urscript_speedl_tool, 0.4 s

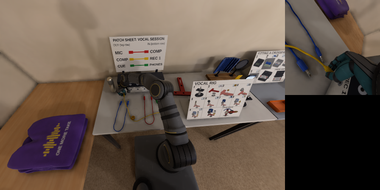R -163 653 513, 25 96 13, -97 26 -2, 11, tips 13 28 104, 18 50 105, 4 52 104. Base. Head -5 52. Camera 700, 0 79 61, 100 0 0

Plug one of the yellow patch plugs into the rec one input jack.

speedl(in_tool([-0.017, 0.001, 0.001, 0.01, -0.10, 0.18]), a=5)
rq_move(255)
set_thumb([0.000, 0.000, 0.000])
set_index([0.000, 0.000, 0.000])
set_middle([0.000, 0.000, 0.000])
set_base([0.000, 0.000, 0.000])
set_head([0.00, 0.00])
